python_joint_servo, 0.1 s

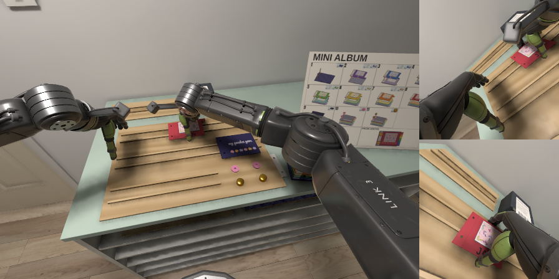R joints 83 -7 -89 57 53 -64 55, 595 143 820, 2 0 -100, 96 30 2, 88, tips 15 -5 125, 24 99 125, 6 98 125, -10 40 66, -21 39 59. L joints 93 75 -89 127 59 -76 66, 445 311 893, 2 1 -100, -98 -18 -2, 96, tips 15 12 123, 21 -106 124, 4 -106 126, -12 -107 122, -28 -104 102. Torso joints 307. Base. Head 6 46. Camera 102 11 1277, 69 7 -72, 10 -100 0
right.servo_j([1.452, -0.129, -1.554, 0.991, 0.923, -1.109, 0.956])
right.gripper.move(0.088)
right.move_thumb(0.015, -0.005, 0.125)
right.move_index(0.024, 0.099, 0.125)
right.move_middle(0.006, 0.098, 0.125)
right.move_ring(-0.010, 0.040, 0.066)
right.move_little(-0.021, 0.039, 0.059)
left.servo_j([1.630, 1.316, -1.550, 2.225, 1.022, -1.331, 1.152])
left.gripper.move(0.096)
left.move_thumb(0.015, 0.012, 0.123)
left.move_index(0.021, -0.106, 0.124)
left.move_middle(0.004, -0.106, 0.126)
left.move_ring(-0.012, -0.107, 0.122)
left.move_little(-0.028, -0.104, 0.102)
torso.move(0.307)
base.move(0.000, 0.000, 0.000)
head.move(0.100, 0.799)

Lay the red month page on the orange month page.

right.servo_j([1.450, -0.130, -1.554, 0.988, 0.925, -1.108, 0.954])
right.gripper.move(0.073)
right.move_thumb(0.016, 0.004, 0.126)
right.move_index(0.024, 0.093, 0.126)
right.move_middle(0.006, 0.096, 0.125)
right.move_ring(-0.010, 0.040, 0.063)
right.move_little(-0.020, 0.039, 0.057)
left.move_index(0.021, -0.106, 0.125)
left.move_middle(0.004, -0.107, 0.125)
left.move_little(-0.028, -0.105, 0.103)
base.move(0.000, 0.000, 0.001)
